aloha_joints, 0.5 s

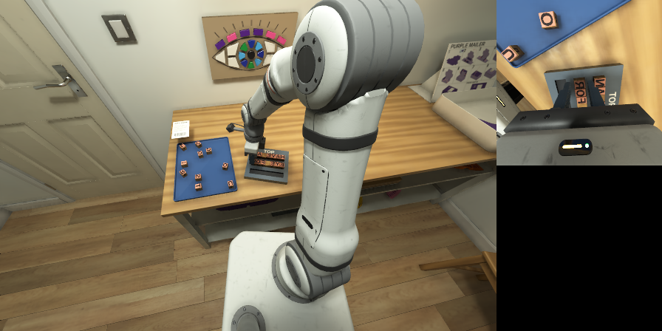R joints -21 17 123 0 40 -60, 455 149 55, 1 0 -100, 99 -15 1, 32. Torso joints 397. Camera -3 152 620, 59 2 -80, 3 -100 0
[-0.363, 0.300, 2.146, -0.004, 0.690, -1.051, 0.29, 0.397]

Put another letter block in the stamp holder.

[-0.569, 0.332, 2.002, -0.002, 0.799, -0.449, 0.29, 0.397]
